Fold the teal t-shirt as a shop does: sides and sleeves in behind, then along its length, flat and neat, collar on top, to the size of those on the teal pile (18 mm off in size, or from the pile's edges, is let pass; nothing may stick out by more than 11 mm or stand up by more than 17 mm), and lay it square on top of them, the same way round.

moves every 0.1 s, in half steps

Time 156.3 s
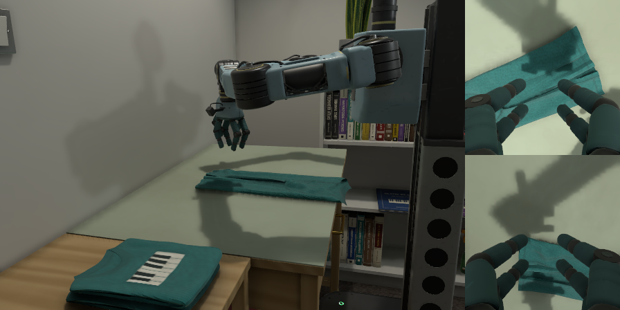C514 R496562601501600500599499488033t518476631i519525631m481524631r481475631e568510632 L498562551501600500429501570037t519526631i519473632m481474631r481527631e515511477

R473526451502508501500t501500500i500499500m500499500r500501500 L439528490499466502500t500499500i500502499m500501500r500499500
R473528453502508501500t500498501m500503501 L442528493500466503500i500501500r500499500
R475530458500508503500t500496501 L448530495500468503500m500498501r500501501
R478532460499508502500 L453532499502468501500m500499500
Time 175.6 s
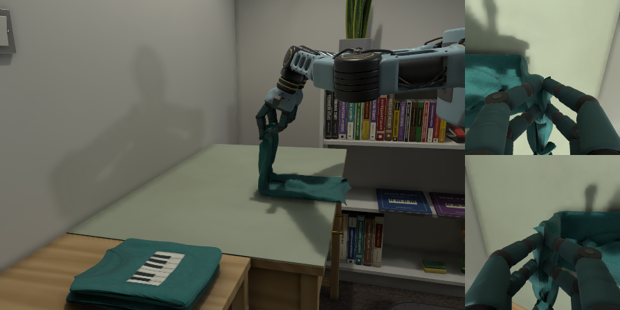C514 R537549567461591514586542471000t519494632i519509632m481506630r481488632e617505608 L526549536460591513413458527000t519508632i519492632m481492631r481508632e568507455

R465496513 L465496513 B485500499
R466498514 L466498514 B486500500
R467498513 L467498513 B487501500
R469498511 L469500511 B487501500
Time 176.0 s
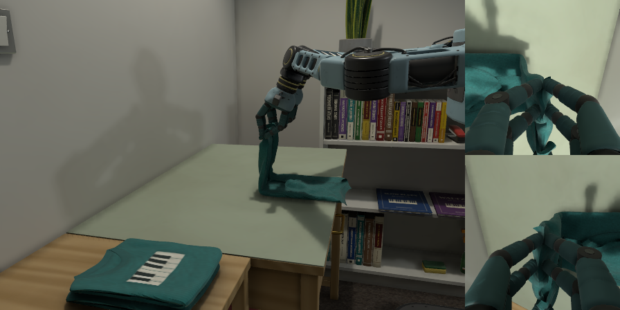C514 R537549568461591514586542471000t519494632i519509632m481506630r481488632e621505604 L526549536460591513413458527000t519508632i519492632m481492631r481508632e573506457

R470498509 L468498508 B487501499
R471498511 L473498509 B488500500
R474498510 L474498510 B489500500
R474498510 L474500510 B490500500
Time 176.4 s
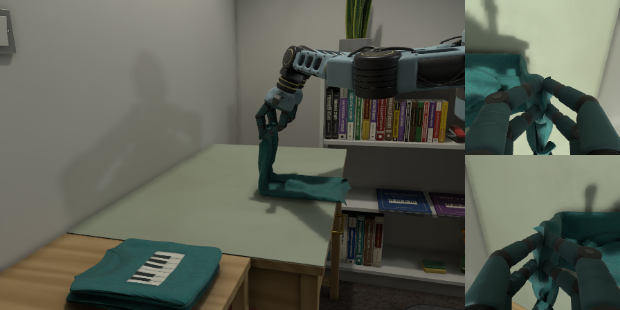C514 R537549568460591514586542471000t519494632i519509632m481506630r481488632e624505599 L526549536460591513414458527000t519508632i519492632m481492631r481508632e579506459

R475498509 L475500509 B490501499
R478498508 L478498506 B491501500
R482498506 L482498506 B492500500
R485498506 L484498505 B493500500
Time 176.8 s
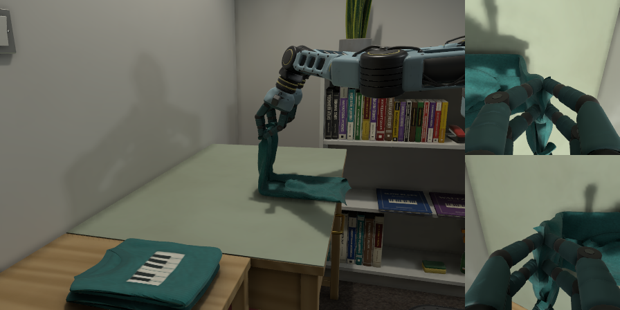C514 R536549568460591514586542471000t519494632i519509632m481506630r481488632e627504595 L525549536460591513414458527000t519508632i519492632m481492631r481508632e583506461

R485500506 L485498506 B493500500
R486500505 L488498506 B494500500
R489498504 L489498501 B495500500
R492498504 L492498504 B496500500
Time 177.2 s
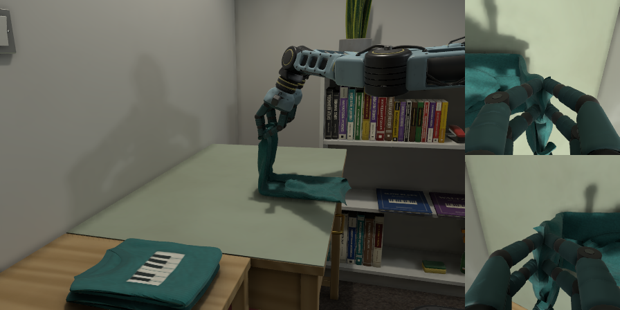C514 R536549568460591514586542471000t519494632i519509632m481506630r481488632e628504592 L525549536460591513414458527000t519508632i519492632m481492631r481508632e585505463

R493498502 L493498502 B497500500
L496498502 B498500500
R497498500 L497498500
hold
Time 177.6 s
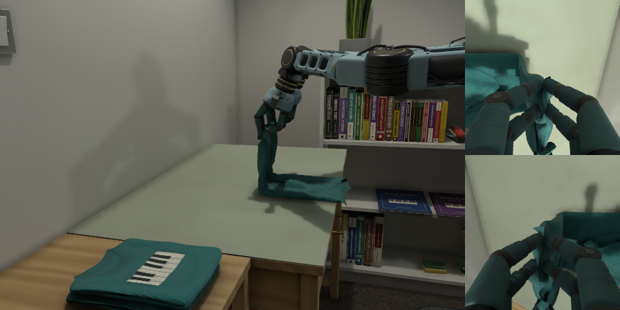C514 R536549568460591514586542471000t519494632i519509632m481506630r481488632e628504591 L525549537460591513414458528000t519508632i519492632m481492631r481508632e587505464

hold
hold
hold
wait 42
R514498495500500503500 L513498490500500503500
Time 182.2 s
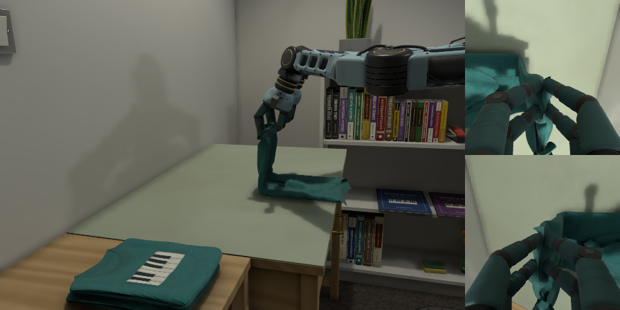C514 R536549568460591514586542471000t519494632i519509632m481506630r481488632e628504591 L525549537460591513414458527000t519508632i519492632m481492631r481508632e587505464

R525500491501498506500 L521496483502498504500
R535504487501498508500 L529500479502498507500
R539506485501498508500 L533504480504500508500
R542512485503500510500 L539512482503502510500
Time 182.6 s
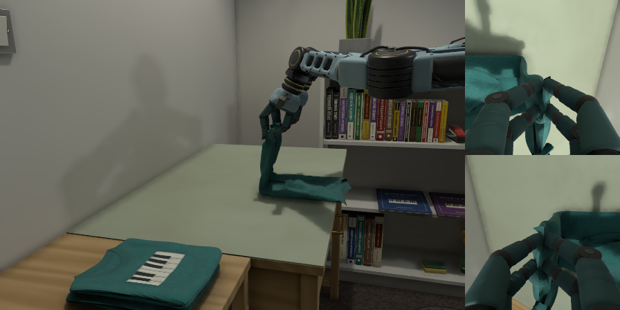C514 R541550566456589514584546472000t519494632i519509632m481506630r481488632e631505596 L529549534456589514415454526000t519508632i519492632m481492631r481508632e586506458

R544518483503500510500 L541520484503502510500
R546526483503500510500 L545526484501502511500
R549530483503500510500 L546530483503500512500
R552534482503500512500 L549534483503500512500
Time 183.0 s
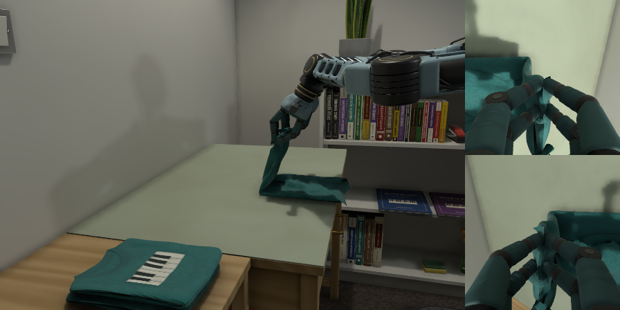C514 R547554564451586516581552473000t519494632i519509632m481506630r481488632e635508601 L535554531450585516419448526000t519508632i519492632m481492631r481509632e585509450

R555538482503502512500m500465473 L550538481503502512500
R558542481505502514500 L553540481503502512500
R558544481505502514500 L554546479503502512500
R559548480505500514500 L554546479505500514500
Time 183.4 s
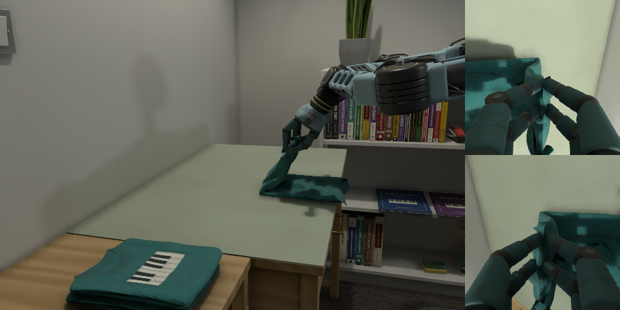C514 R556560561444581518577558473000t519494632i519509632m481506630r481488632e639511606 L543560528444581518423442526000t519508632i519492632m481492631r481509632e586512444

R557548479505500514500 L554550479505500514500
R559550480503500512500 L553550481505502514500
R557550479502500514500r500541470 L553552481502502514500
R558552481502500514500 L553550481503502512500
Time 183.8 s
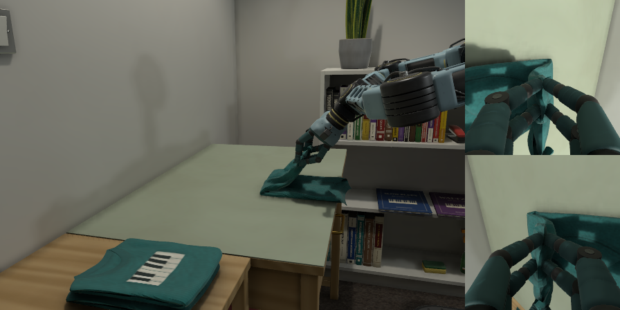C514 R565568558438576520572565474000t519494632i519509632m481506630r481488632e643516608 L552569525438576520428435525000t519508632i519492632m481492631r481509633e587517439

R556552480505500514500 L553550481503500512500
R554550479505500514500 L552550482503500512500
R553550481503502512500 L549550483503502512500
R550548481503502512500e508524496 L548548484503502512500e508522493
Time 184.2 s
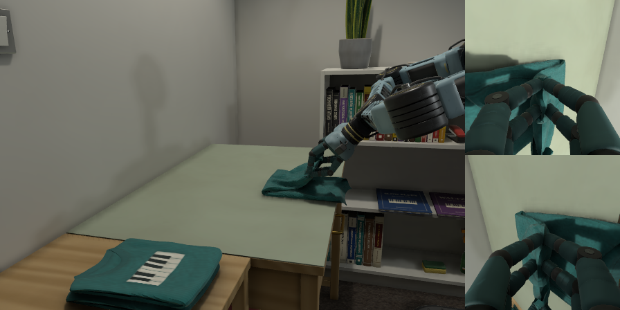C514 R573577555433571522567570475000t519494632i519509632m481506630r481487632e645522609 L559577522433571521433430524000t519508632i519492632m481492631r481509633e589522436

R548546481501500511500e489494491 L545548484503502512500e499498504
R544544483503500510500e467458484 L544544486503500512500e484464523
R541540486503500510500e450434473 L538540487503500510500e477440543
R537536491504500508500e446432465 L534536486501500508500m500537472e475430554
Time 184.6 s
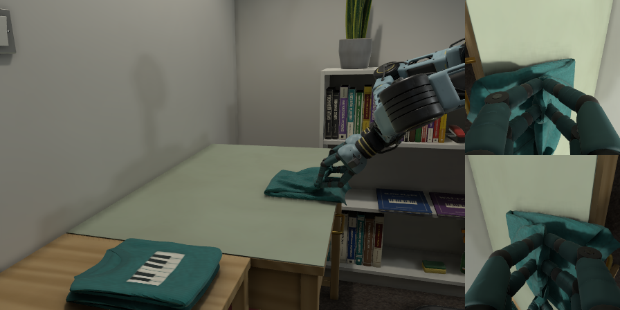C514 R580584552429566522562575477000t519494632i519509632m481506629r481487632e642519607 L566584521429566523438425523000t519508632i519492632m481492631r481509633e588519439

R532532495502502507500e450440461 L527532485501500506500e482434559
R522520497502502504500e466460469 L517520488499500504500e488456544
Re480478480 L509510492e495474526
hold
